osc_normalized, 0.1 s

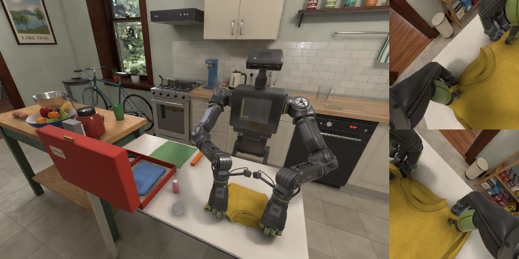R 591 -23 821, -26 1 -97, 95 18 -25, 7, tips 15 36 125, 21 59 126, 4 58 126, -13 52 122, -28 57 109. L 583 149 819, -26 0 -96, -95 18 26, 10, tips 15 -31 125, 21 -55 126, 4 -56 125, -13 -53 122, -28 -57 109. Base. Camera 1110 73 1469, -81 -37 -45, -41 91 1

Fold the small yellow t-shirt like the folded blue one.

[-0.009, -0.006, -0.003, -0.002, 0.017, -0.001, 1.00, 0.001, 0.014, -0.006, 0.000, -0.014, -0.005, 0.000, -0.012, -0.005, 0.000, 0.000, 0.000, 0.000, -0.010, 0.000, -0.007, -0.002, -0.002, -0.002, 0.017, 0.001, 1.00, -0.003, -0.013, 0.001, 0.000, 0.009, 0.001, 0.000, 0.009, 0.000, 0.000, 0.012, 0.000, 0.000, 0.016, 0.000, 0.000, 0.000, 0.000]
